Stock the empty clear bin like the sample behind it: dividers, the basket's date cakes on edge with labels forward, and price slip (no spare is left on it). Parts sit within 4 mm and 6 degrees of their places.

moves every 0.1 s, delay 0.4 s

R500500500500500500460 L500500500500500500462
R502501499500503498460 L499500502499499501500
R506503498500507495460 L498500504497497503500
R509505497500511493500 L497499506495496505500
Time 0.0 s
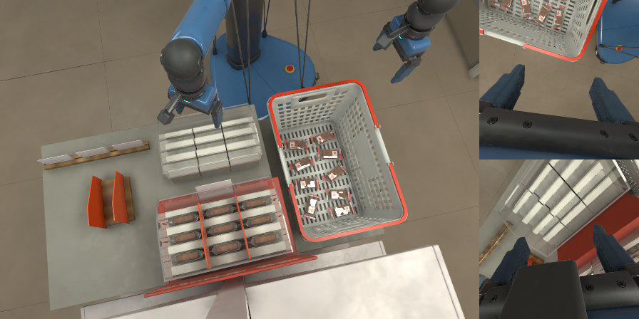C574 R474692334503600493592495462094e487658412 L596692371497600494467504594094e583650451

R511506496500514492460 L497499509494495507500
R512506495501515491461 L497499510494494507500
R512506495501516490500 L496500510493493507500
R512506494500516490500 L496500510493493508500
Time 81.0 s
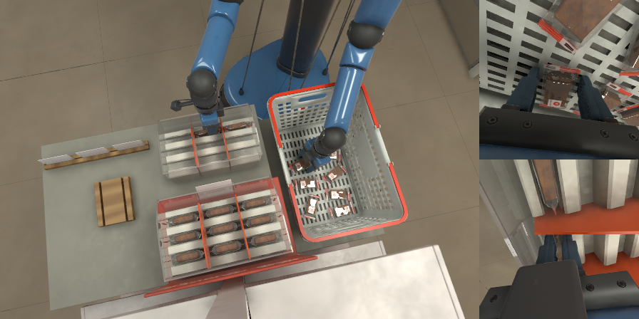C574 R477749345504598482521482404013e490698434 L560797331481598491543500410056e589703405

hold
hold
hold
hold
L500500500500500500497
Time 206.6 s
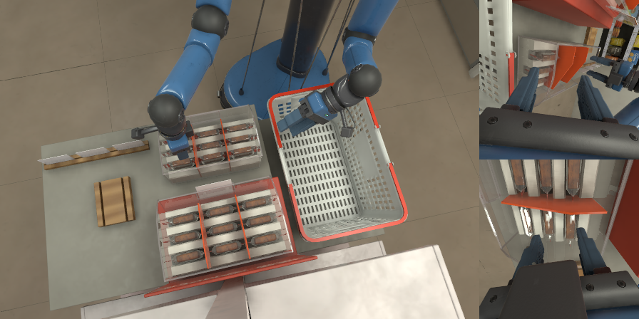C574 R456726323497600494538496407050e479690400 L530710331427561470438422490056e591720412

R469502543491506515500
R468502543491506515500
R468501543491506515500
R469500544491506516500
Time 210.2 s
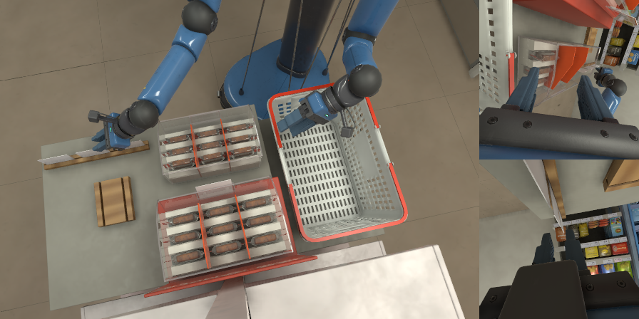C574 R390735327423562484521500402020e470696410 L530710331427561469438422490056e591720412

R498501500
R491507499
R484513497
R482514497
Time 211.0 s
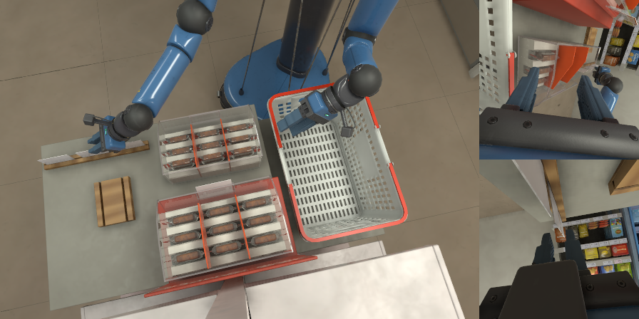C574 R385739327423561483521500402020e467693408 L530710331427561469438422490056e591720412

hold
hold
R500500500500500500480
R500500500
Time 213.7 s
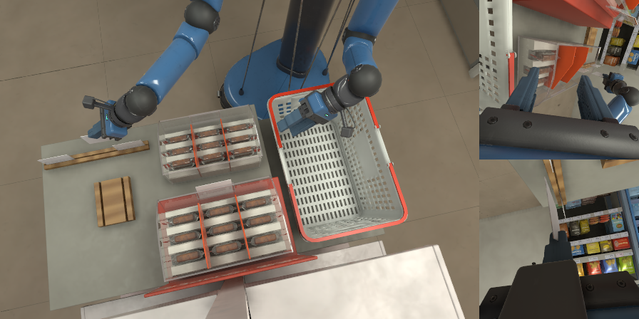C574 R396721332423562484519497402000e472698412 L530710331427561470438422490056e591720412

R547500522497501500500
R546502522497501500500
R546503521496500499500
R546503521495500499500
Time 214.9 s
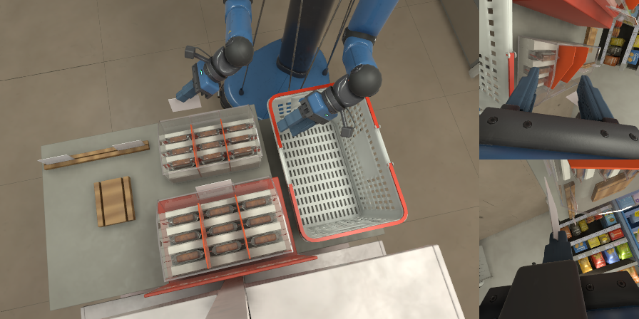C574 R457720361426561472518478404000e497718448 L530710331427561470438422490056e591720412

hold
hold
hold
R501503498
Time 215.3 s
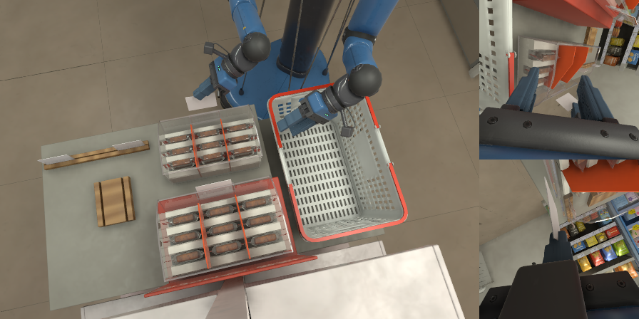C574 R467724362426559468519473406000e498719455 L530710331427561469438422490056e591720412

R501506496
R501508496
R501509496
R501509497
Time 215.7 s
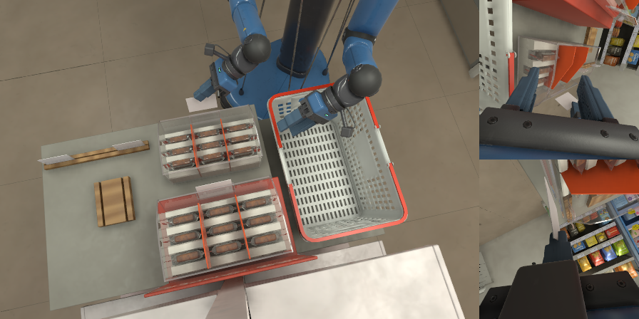C574 R467724362426559468519472406000e498719454 L530710331427561469438422490056e591720412

R501509497
R501510496
R501510496
R500510497
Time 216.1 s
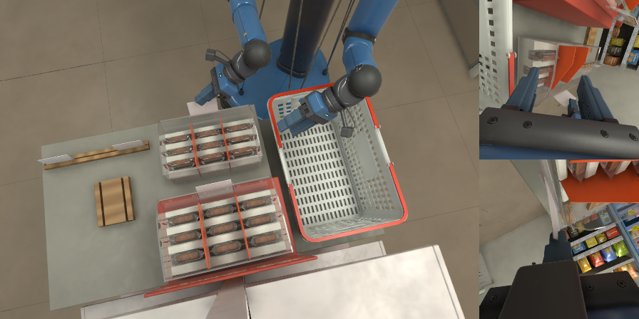C574 R467728360426559468519473406000e498719454 L530710331427561470438422490056e591720412

R500509498
R501508498
R501507499500499499514
R500504499
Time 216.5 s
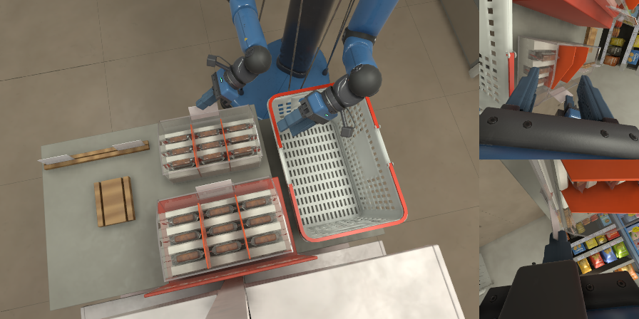C574 R468733358426559468519473406000e498719454 L530710331427561470438422490056e591720412

R500501500500500500500
R500499500
R500498500
R502493502
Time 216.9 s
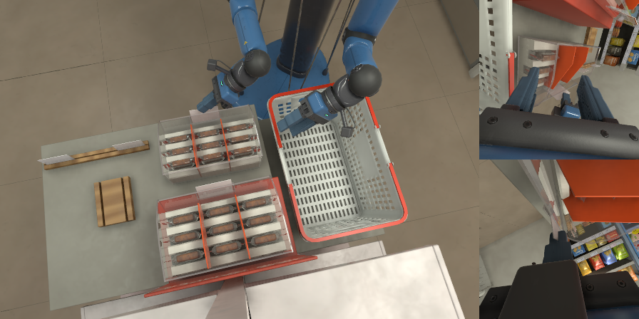C574 R468736358427559467520472406000e498719454 L530710331427561470438422490056e591720412

R504487505
R506480507
R508474510
R509472519
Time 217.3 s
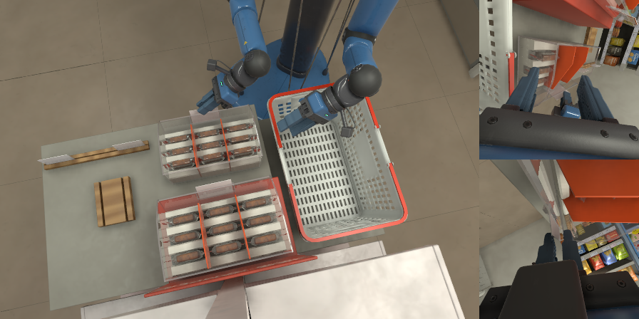C574 R468735358426559467520472406014e498719454 L530710331427561470438422490056e591720412

R511474527499499500536
R512475527
R513476523
R512480518501501500500
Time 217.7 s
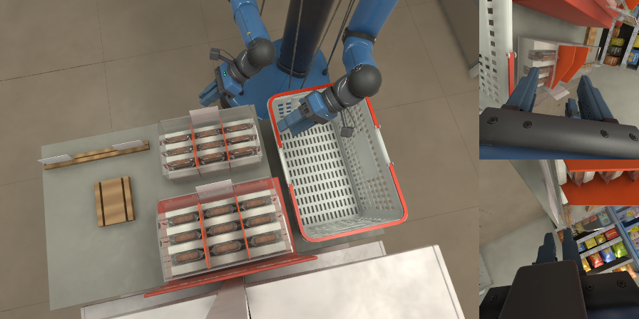C574 R471726362427559467520472406014e499719454 L530710331427561470438422490056e591720412

R509484513
R505491506501501500500
hold
hold
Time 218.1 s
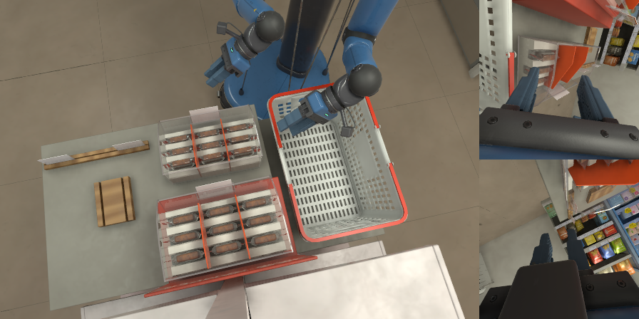C574 R476715373427559466521471406032e498719460 L530710331427561469438422490056e591720412

hold
hold
hold
hold
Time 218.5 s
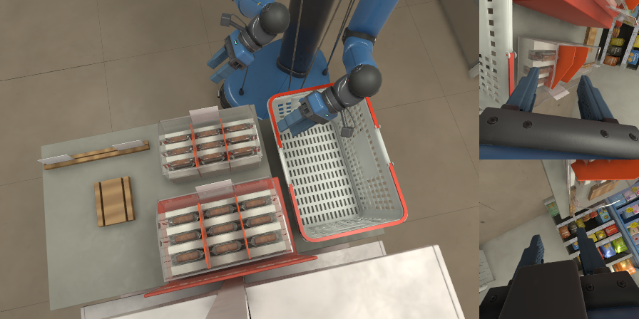C574 R478712375427560467520473406050e499719459 L530710331427561470438422490056e591720412

R500500501
hold
hold
hold
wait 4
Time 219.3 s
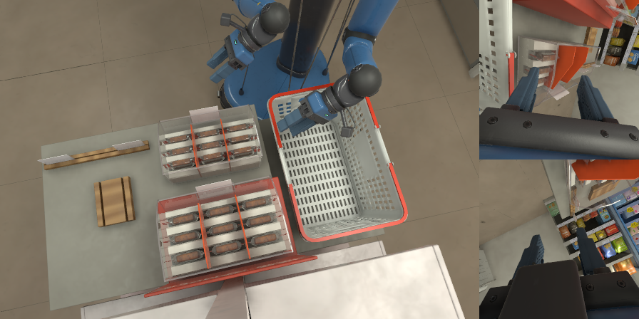C574 R478712376427559467520473406050e499719459 L530710331427561469438422490056e591720412

hold
hold
hold
hold
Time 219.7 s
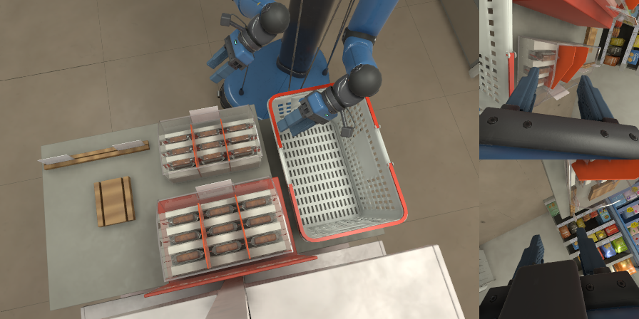C574 R478712376427559467520473406050e499719459 L530710331427561470438422490056e591720412

hold
hold
hold
hold
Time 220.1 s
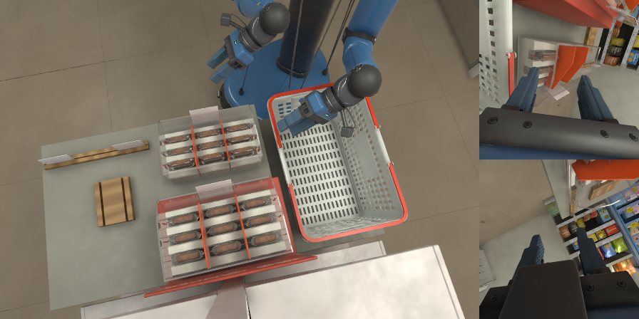C574 R478712376427559467520473406050e499719459 L530710331427561469438422490056e591720412

done
